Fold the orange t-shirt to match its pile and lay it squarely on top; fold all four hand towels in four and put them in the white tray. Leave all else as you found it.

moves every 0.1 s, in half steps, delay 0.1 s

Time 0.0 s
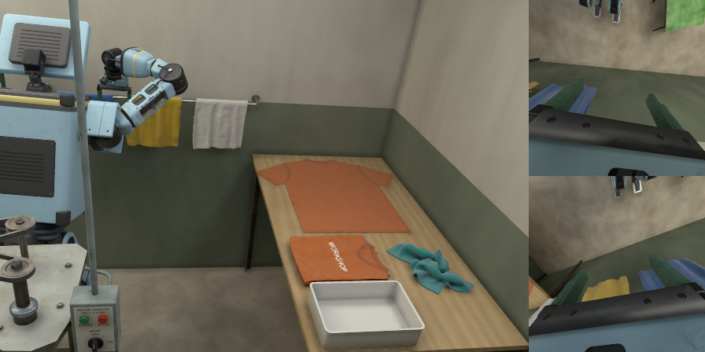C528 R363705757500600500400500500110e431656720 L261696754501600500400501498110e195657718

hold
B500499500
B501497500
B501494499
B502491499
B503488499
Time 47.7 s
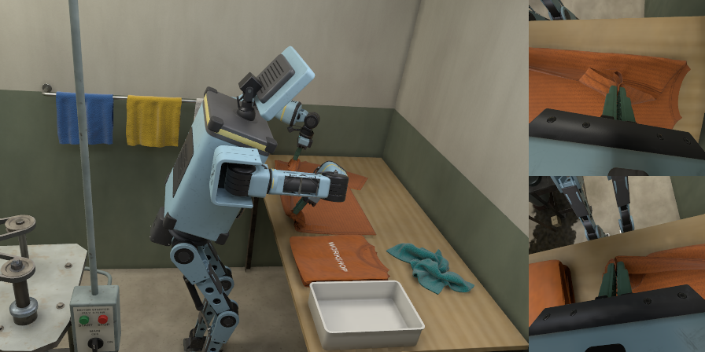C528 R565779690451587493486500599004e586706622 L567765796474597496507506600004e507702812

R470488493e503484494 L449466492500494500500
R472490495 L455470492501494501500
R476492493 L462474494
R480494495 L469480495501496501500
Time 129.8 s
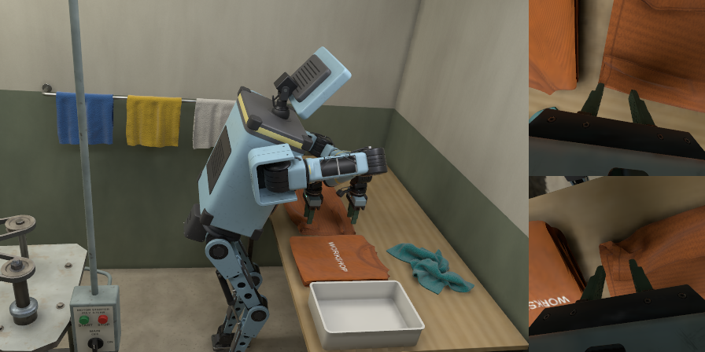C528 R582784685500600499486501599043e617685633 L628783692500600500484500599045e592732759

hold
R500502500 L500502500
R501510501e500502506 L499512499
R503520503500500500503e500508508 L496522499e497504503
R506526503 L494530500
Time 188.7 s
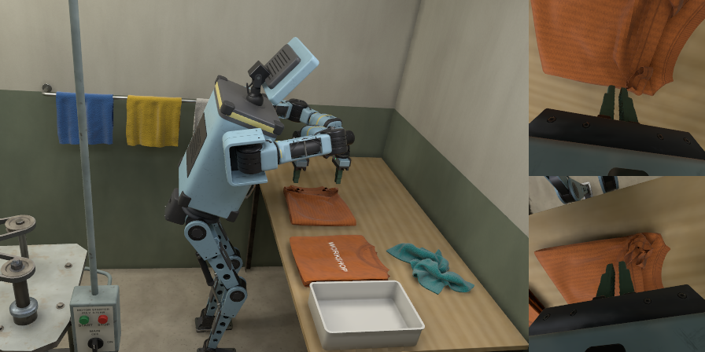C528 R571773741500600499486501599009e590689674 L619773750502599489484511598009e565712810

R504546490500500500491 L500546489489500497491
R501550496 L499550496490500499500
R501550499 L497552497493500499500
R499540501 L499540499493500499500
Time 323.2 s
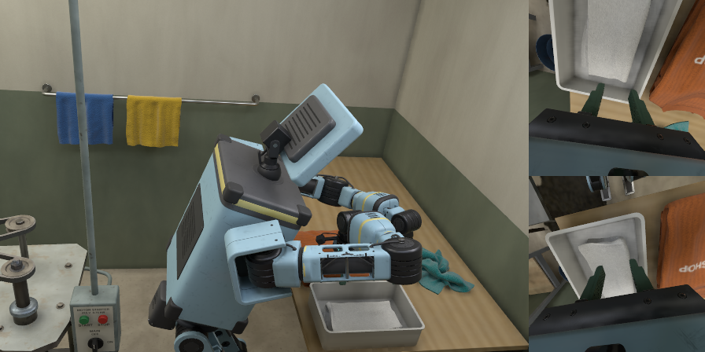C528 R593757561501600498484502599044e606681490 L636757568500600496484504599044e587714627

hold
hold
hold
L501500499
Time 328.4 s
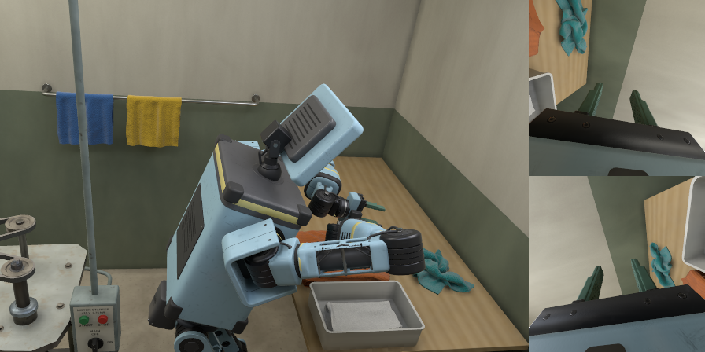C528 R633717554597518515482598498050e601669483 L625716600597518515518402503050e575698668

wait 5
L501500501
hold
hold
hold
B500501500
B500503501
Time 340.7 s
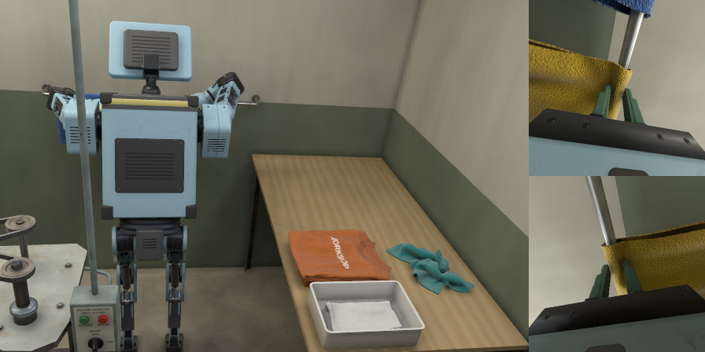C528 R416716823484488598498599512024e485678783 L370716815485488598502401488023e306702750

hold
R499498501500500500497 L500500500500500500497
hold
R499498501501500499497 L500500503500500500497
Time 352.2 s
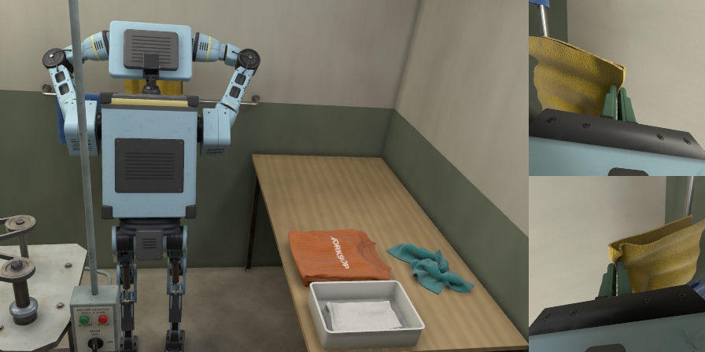C528 R419652811487541590506591460004e502645762 L374652804487540591494409540005e312660745

B506495476
B508494470
R501500501 B509493464
B510491458
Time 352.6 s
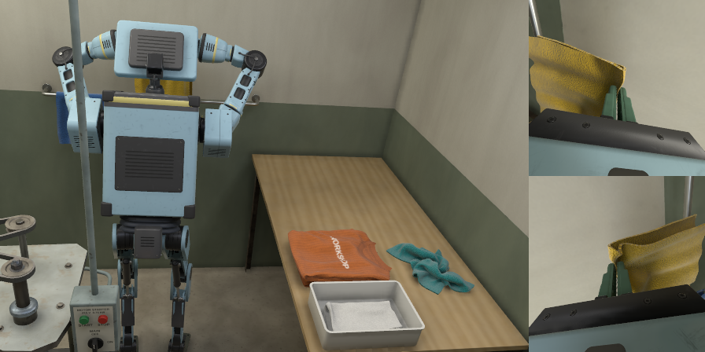C528 R433652813495541591503591459004e511645757 L387652811495541591497409540005e320660757

B511490451
B512488446
B514487441
B515487437
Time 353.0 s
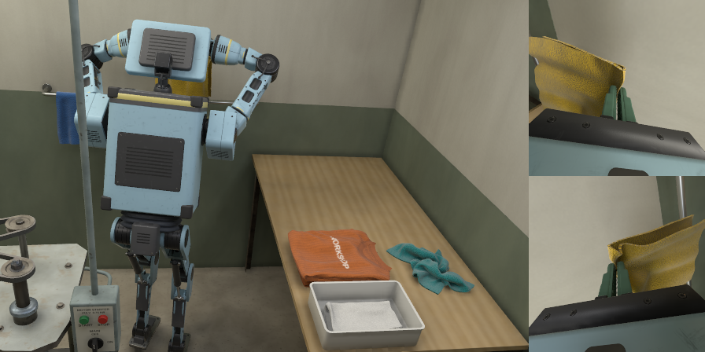C528 R458652815509541591496591459004e526645747 L412652819510541591504409540005e337660778

B516486432
B517485428
B517484425
B518483422
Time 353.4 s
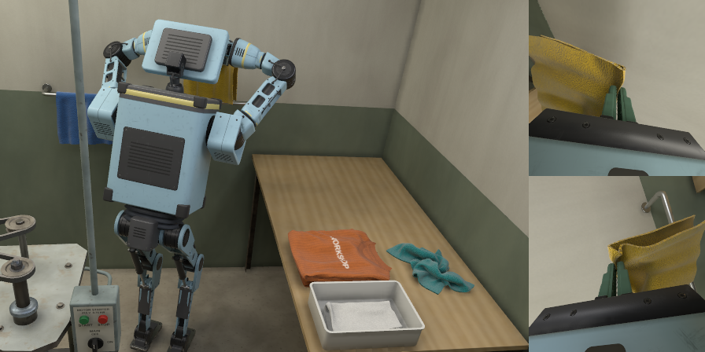C528 R491652811528541587488591461004e543645730 L447652825529541587512409539005e365660800

B518482420
B519482418
B519482416
B519481415
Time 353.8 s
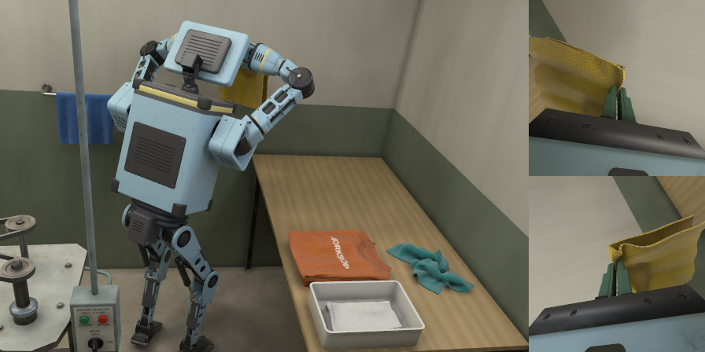C528 R527652797549541577478591465004e558645706 L489652822549541577522409535005e403660818

B520481415
B520482415
B519482416
B519482418
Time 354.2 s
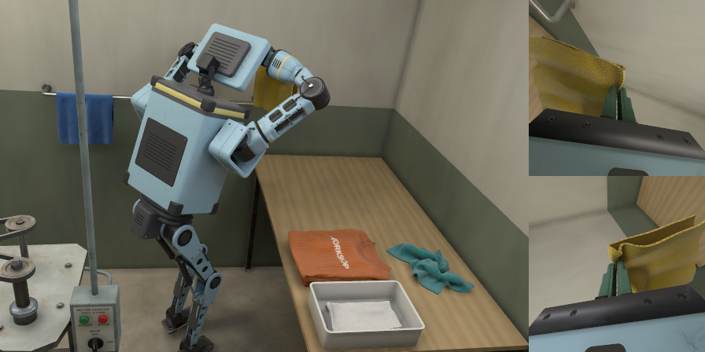C528 R561652774567541562470591472004e567645678 L530652808567541562530409528005e445660826

B518482420
B518483421
B517484424
B517485428
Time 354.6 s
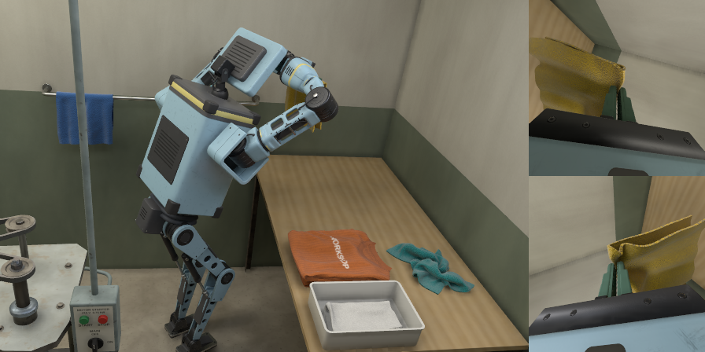C528 R585652746580541545465591480004e569645651 L563652786580541544536409520005e485660823

B516485432
B515486436
B514488441
B513489446
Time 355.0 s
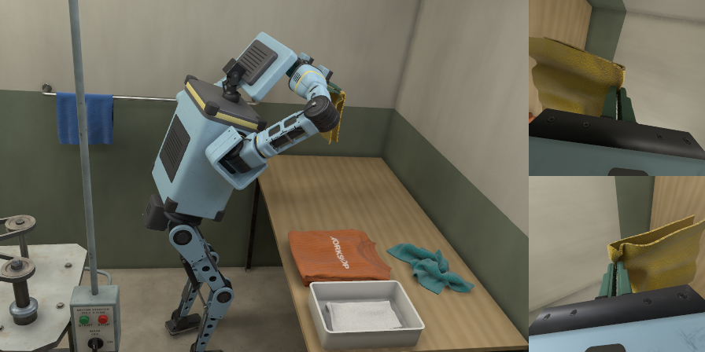C528 R600652719587541528461591487004e565645629 L586652762587541528539409513005e517660814

B511490451
B510491457
B509492463
B507493469
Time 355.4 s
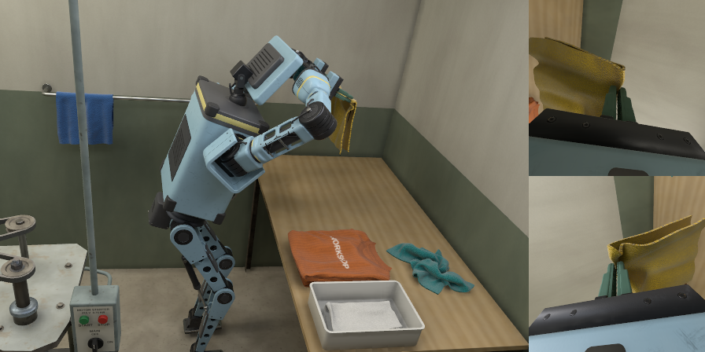C528 R606652699590541517460591492004e560645615 L598652744590541516540409507005e537660805

B506495476
B504497482
B503498489
hold
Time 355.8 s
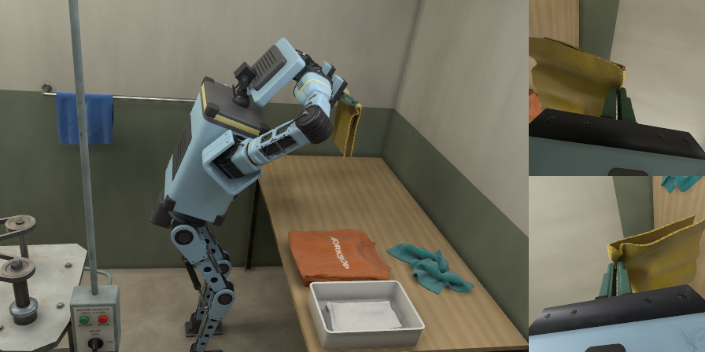C528 R608652690591541511459591495004e557645609 L603652736591541511540409505005e545660800

hold
hold
hold
hold
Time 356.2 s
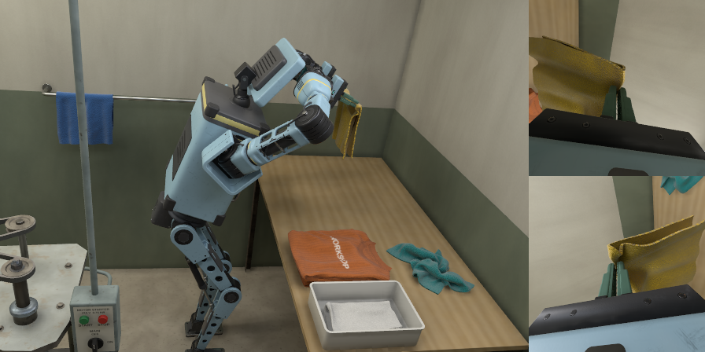C528 R608652690591541511459591495004e557645609 L603652736591541511540409505005e545660800

hold
hold
hold
hold
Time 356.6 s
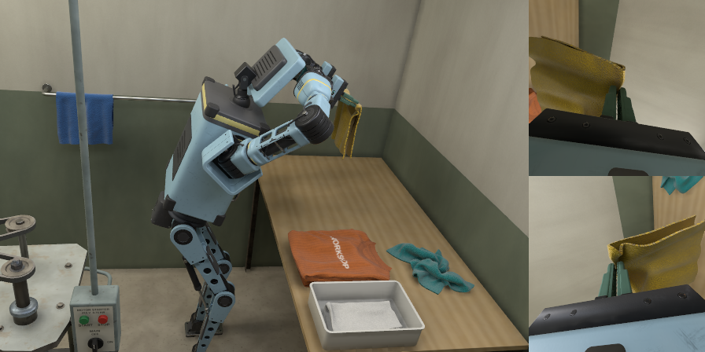C528 R609652690591541511459591495004e558645609 L603652736591541511540409505005e545660800

R509512503 L507512501
R517526505500500503500 L517526505500500503500
R524540509 L524540509
R531548511499500504500 L528548511499500504500
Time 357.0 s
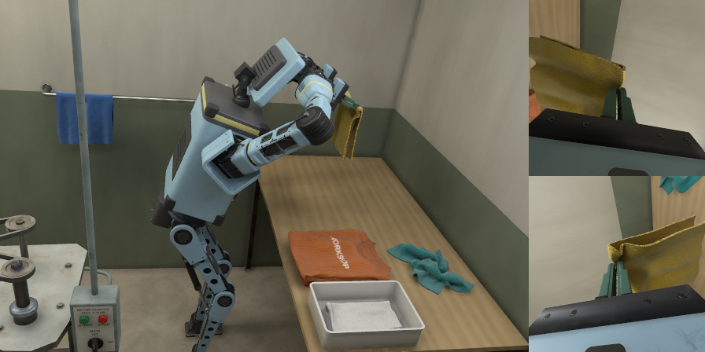C528 R612657691590542511458591495004e560647609 L606657737590542511541409505005e546663801

R534558514500498506500 L533558512500500506500
R537562513500498506500 L536562512500500506500
R537566513499498507500e521526510 L534566511499500507500
R534566514499500507500e520524511 L533566512499500507500
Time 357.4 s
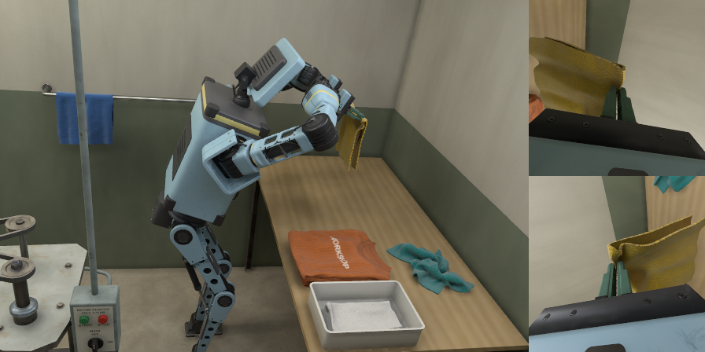C528 R620671694588546512454589493004e565653611 L613670739588546511545411506005e549671803

R531564514500500506500e521528510 L531566514499498507500
R530564512500498506500e521530512 L530562512499498507500
R530562509499498507500e519528510 L527562509499500507500
R527560509499500507500 L524560509500500506500
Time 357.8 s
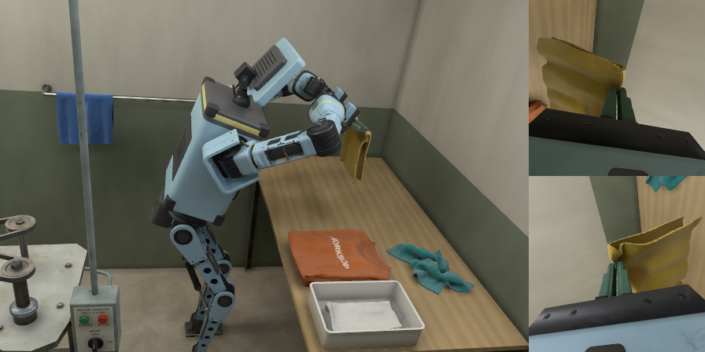C528 R627684697586550512451587492004e569659614 L620684742586550511550414507005e550679805

R524558509500500508500 L523558511500500506500
R521556510502498507500 L521554510497500506500
R520556508500498506500 L519556510499498507500e500522506
R519554507499500507500 L517556508499498507500e501518501
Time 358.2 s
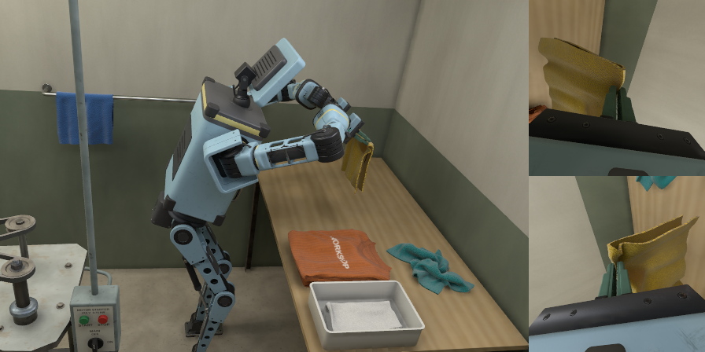C528 R632697699583554512446584492004e573666616 L625697744583554512554416508005e550685806

R517550505499500507500 L516550507499500507500
R514554505499498507500 L513554507499500507500
R513550507500498506500 L511548505499500507500
R511548505499498507500 L511548505499498507500
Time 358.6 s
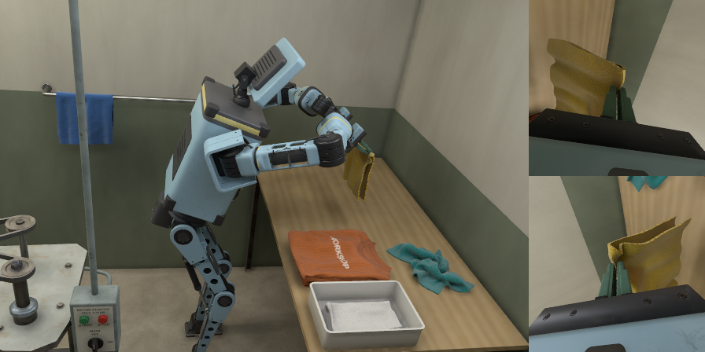C528 R635708700580558512442581491004e576671618 L628708746580558512558419509005e551690807

R510544504499498507500e507516510 L509546506500498506500
R507544504499500507500e506514506 L507546504500500506500
R506544503499500507500e506514508 L504542504497500506500
R506542503499498507500e506518506 L504542504499498507500
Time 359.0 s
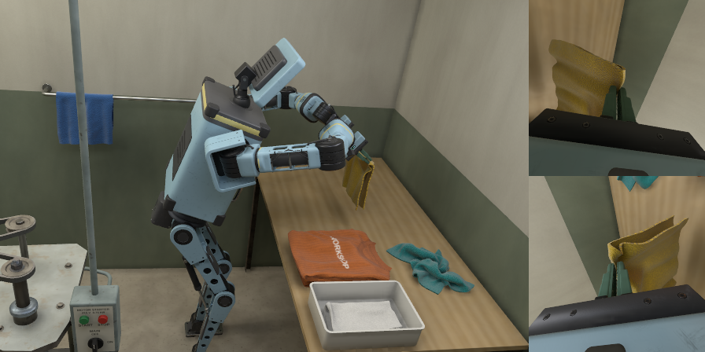C528 R637718701577562512438578490004e577675620 L630718747578562512561421510005e551695807

R504540501500498506500 L504540504499498507500
R501540501500500506500 L503540503499500507500
R501538501499500507500 L500538503499500507500
R499536501499498507500 L497536503499500507500
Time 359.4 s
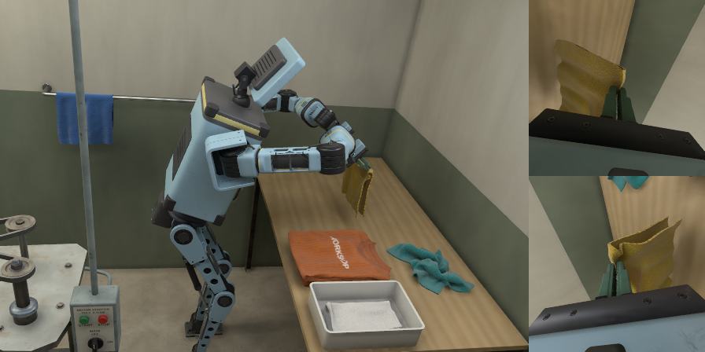C528 R638727701574566512435575489004e578679620 L630727748574566512565425511005e551698807

R496534499 L496534501
R494532497499500504500 L494530500499500504500
R489530497499500504500 L489530497499500504500
R484528496499500504500 L484528499499500504500
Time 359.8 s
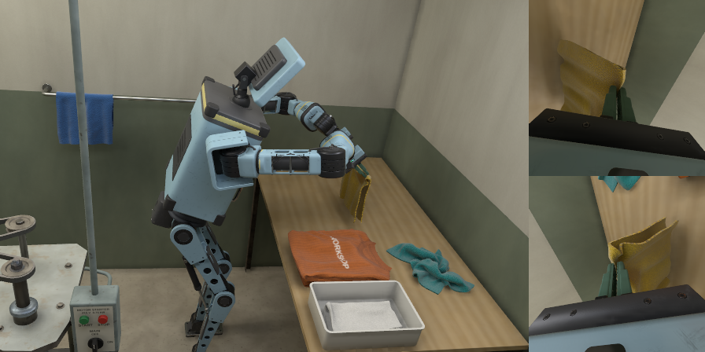C528 R637734701572568513433573488004e579683620 L629734748572568512567427512005e551702807

R483526495499500504500 L482526499500500506500
R481526493499500504500e500502497 L480526498
R480526495499500504500 L480528498500500503500e497506506
R480526495 L480528498500500503500
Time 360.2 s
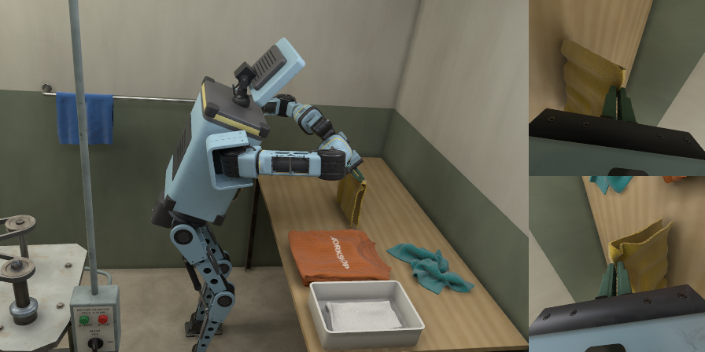C528 R633740700570570512431571487004e579684619 L625740747570570512569429512005e550704808

R480526495500500503500 L480524498
R479524496 L479526496
R476526496 L476526496
R476524496 L476524496499500501500
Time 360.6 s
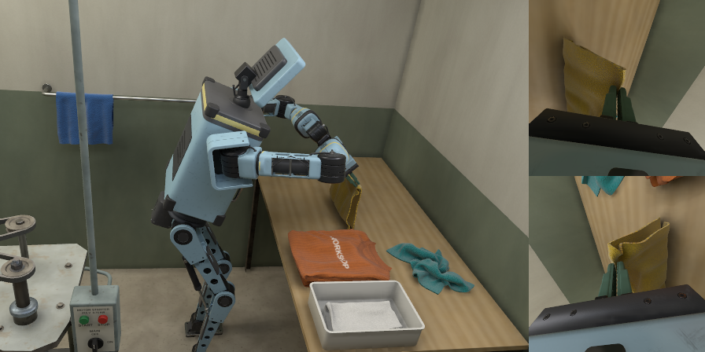C528 R628745699569571512430570487004e579687618 L620745746570571512570429512005e549707809

R486514497 L486514497
hold
L500502500
hold
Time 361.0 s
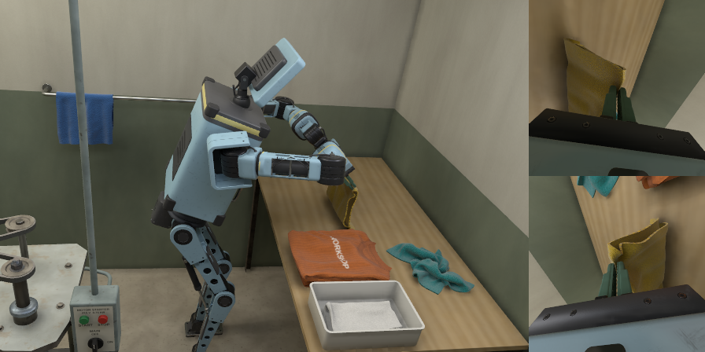C528 R626747698569571512430570487004e579688618 L618747746570571511570429512005e549708809

hold
R500500500
hold
R496506499 L494504500
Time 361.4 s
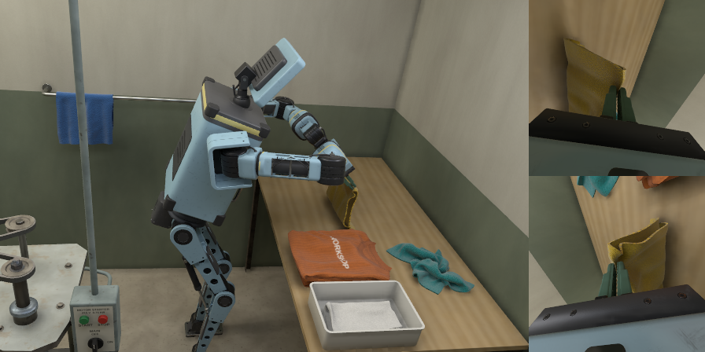C528 R626747698569571512430570487004e579688618 L618747746570571511570429512005e549708809

R484516496 L483514497
R474522495 L474524495
R472524495 L472526495
R472526495 L473526496
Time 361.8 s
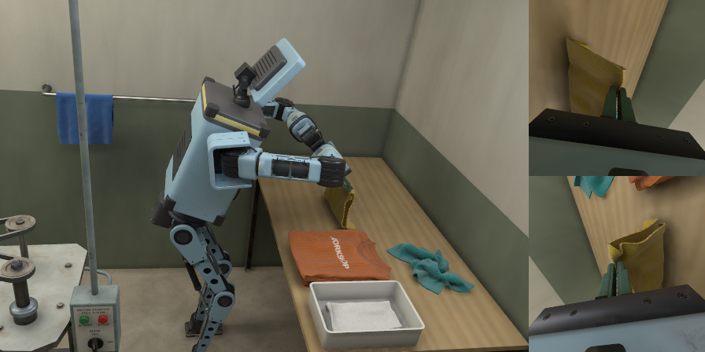C528 R622751698569571512430571487004e580691617 L614751745570571511570429512005e548711810

R472526495e500510500 L472526495
R472526495e500508500 L472526495
R472524495e500512500 L470524496
R472526495e501516501 L470526496
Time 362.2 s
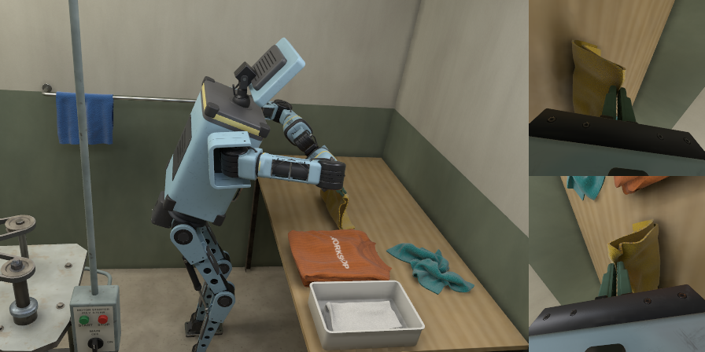C528 R615757697569571512430570487004e580693617 L608757744570571511570429512005e546714811

R473524493e501514501 L473524496
R472526495 L473526493
R473524496 L473524493
R473524496 L472524495e496510499
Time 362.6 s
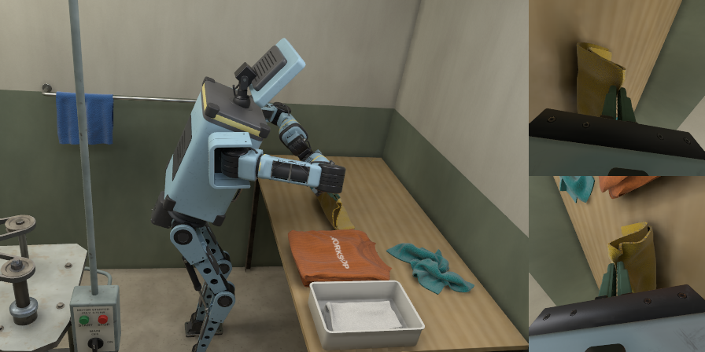C528 R610762696569571512430570487004e580697617 L602762743570570512569429512005e545718811

R473524493501502499500 L472526495e494510500
R472524495 L473524496e496514499
R472526495 L472526495e496518499
R472526495 L472526495500500500500e496520499
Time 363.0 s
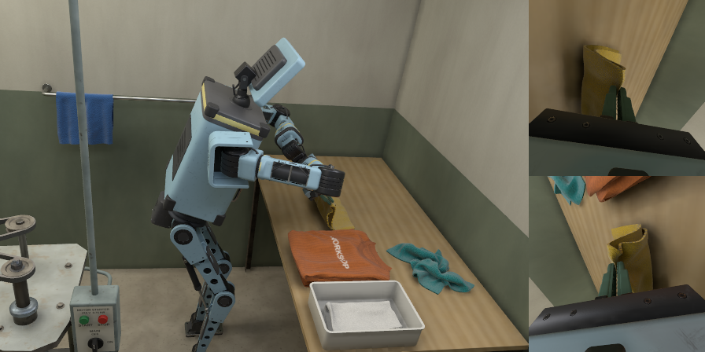C528 R604768694570570512431571488004e580701618 L596768742570571512570429512005e544721811

R472522495 L472522495e494518497
R472524495 L472526495e494518497
R472524495 L472524495e494518497
R474524495500500500500 L473524496e494518497
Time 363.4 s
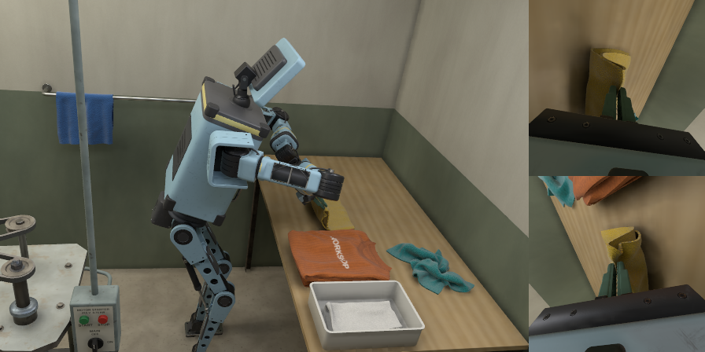C528 R597773693570570512431571488004e580705619 L590773741570570512569429512005e543725810

R473524496 L473524496500500500500e494518497
R472522495 L474522495e494518494
R473522493501500499500 L472524495e494518494
R474522495 L473524496499500499500e494518494
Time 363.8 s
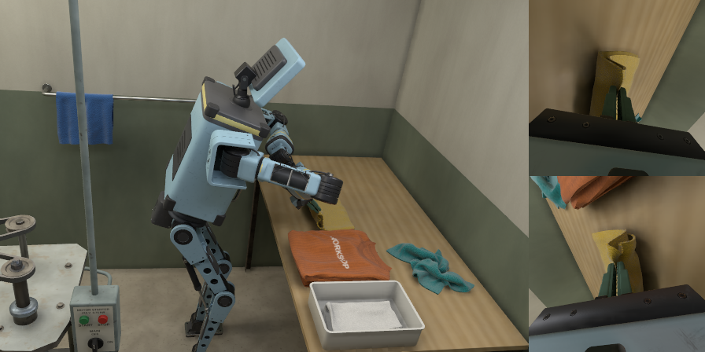C528 R591779692571569512432572488004e579709620 L583779740571570512569428512005e542729809

R474524495 L474522495
R474524498 L474522495
R476522496 L476522496
R474522495500500500500 L474524498
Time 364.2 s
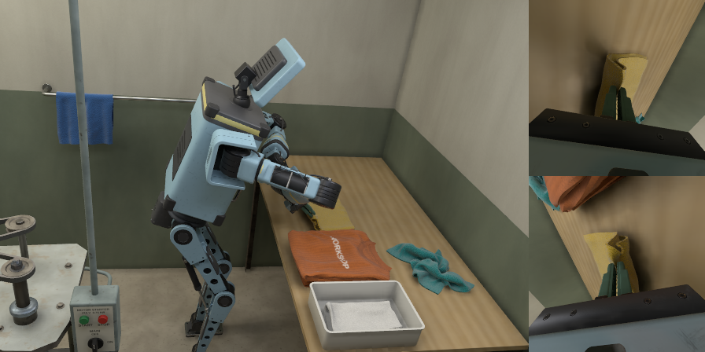C528 R586783692571569512432572488004e579715622 L578783739571569511568428512005e540733809

R474522495 L474522495501500499500
R476520496 L474520495
R476520496501500499500 L476520496
R474518495e496518513 L476518496
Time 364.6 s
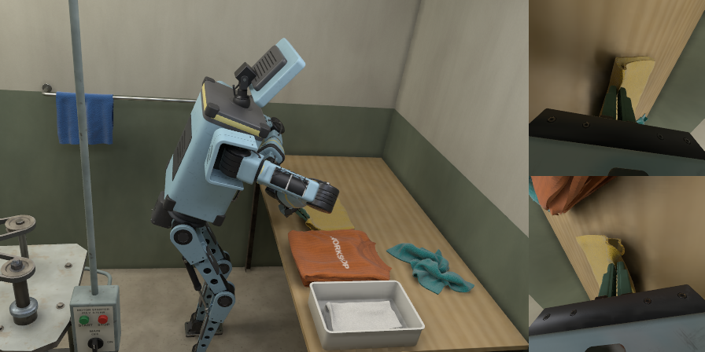C528 R580788690572569513432573488004e578720623 L572788738572569512568427511005e539737807

R476516496 L476518496500500500500
R477516495499500499500 L476516496
R477514495 L479514496500500497500
R479512496 L479512496
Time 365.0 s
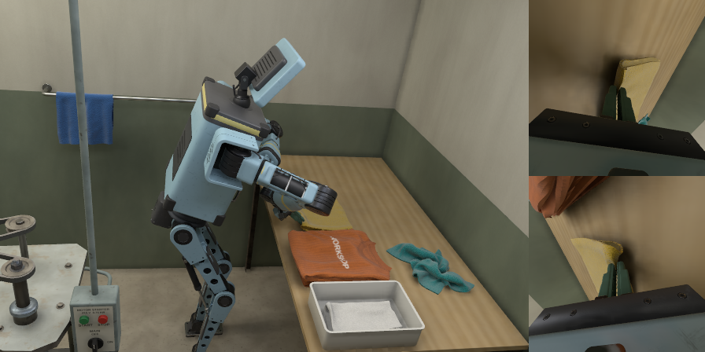C528 R576791690572568512433573488004e577724625 L568791737573568512567426511005e537741806

R483510497501500499500 L482510496e498508493
R486508497 L486508497e498504493
R489506497 L490506499e499504496
R493504499 L492506500e499506496
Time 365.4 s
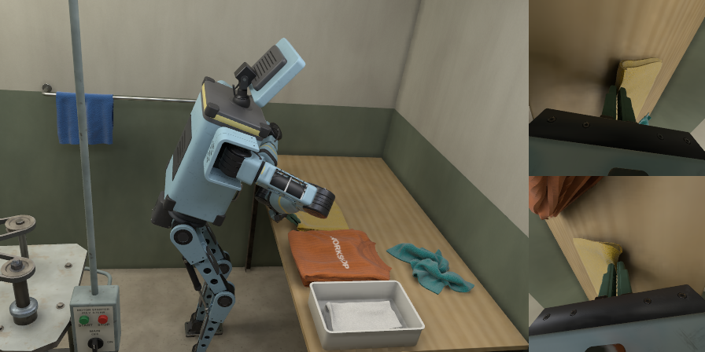C528 R572793689573567513434574488004e576726626 L565793737573567512566426511005e536742805

Le500504497
R500500500
hold
L500500500
R500500500500500500510 L500500500500500497510
